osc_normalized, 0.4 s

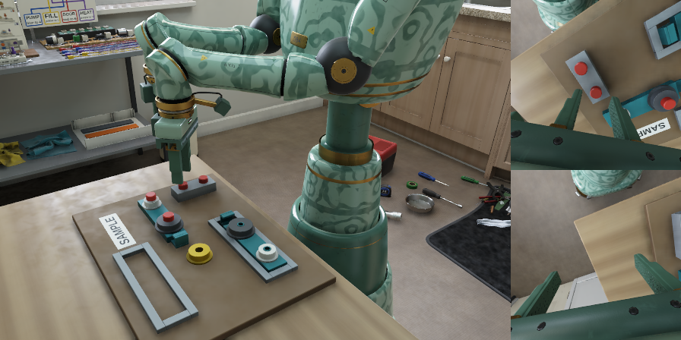R 383 -153 84, 0 0 -100, 0 100 0, 110. L 404 16 69, 0 0 -100, 57 82 0, 41. Base. Camera 611 773 490, -38 -79 -48, -90 43 0

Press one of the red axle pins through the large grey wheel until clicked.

[0.000, 0.000, 0.000, 0.000, 0.000, 0.000, -1.00, -0.005, 0.005, -0.120, 0.000, 0.000, 0.000, 0.40, 0.000, 0.000, 0.000]
